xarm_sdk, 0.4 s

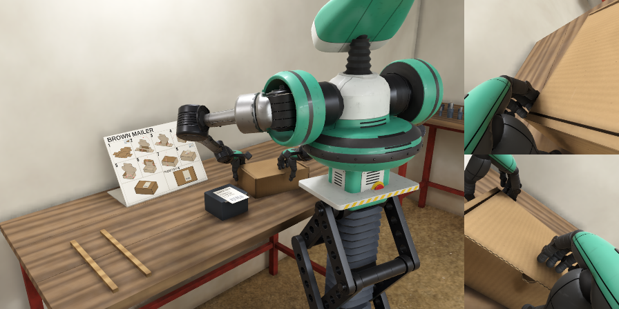R 415 -40 935, 32 0 -95, 95 1 32, 60, tips 15 10 124, 21 84 125, 4 86 125, -12 84 122, -27 87 109. L 564 95 907, 24 -24 -94, -67 66 -34, 59, tips 15 -10 124, 21 -84 125, 4 -84 125, -13 -85 122, -27 -86 109. Base. Camera -859 766 1559, 86 -39 -34, -42 -91 -3
right.set_servo_cartesian([415.2, -39.6, 934.9, 161.6, 0.4, 90.6])
right.set_gripper_position(527)
right.move_thumb(14.8, 10.4, 124.2)
right.move_index(21.3, 84.0, 125.4)
right.move_middle(4.0, 85.8, 125.3)
right.move_ring(-12.3, 84.0, 121.5)
right.move_little(-27.2, 86.7, 109.3)
left.set_servo_cartesian([564.5, 95.3, 907.0, -160.2, -0.5, -134.4])
left.set_gripper_position(527)
left.move_thumb(15.1, -9.7, 124.3)
left.move_index(21.2, -84.2, 125.0)
left.move_middle(3.9, -84.2, 125.2)
left.move_ring(-12.7, -84.7, 121.9)
left.move_little(-27.5, -86.5, 109.4)
base.move(0.0, 0.0, 0.0)

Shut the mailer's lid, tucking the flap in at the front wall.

right.set_servo_cartesian([413.9, -39.2, 937.9, 161.9, 0.3, 90.9])
right.set_gripper_position(520)
right.move_thumb(15.0, 9.9, 124.2)
right.move_index(21.2, 84.7, 125.4)
right.move_middle(4.0, 82.0, 125.3)
right.move_ring(-12.3, 84.3, 121.6)
right.move_little(-27.1, 86.5, 109.3)
left.set_servo_cartesian([565.6, 100.1, 913.3, -159.7, -0.6, -133.9])
left.set_gripper_position(484)
left.move_thumb(15.1, -13.7, 124.3)
left.move_index(21.3, -79.7, 125.0)
left.move_middle(3.9, -80.2, 125.2)
left.move_ring(-12.7, -80.7, 121.9)
left.move_little(-27.5, -83.4, 109.4)
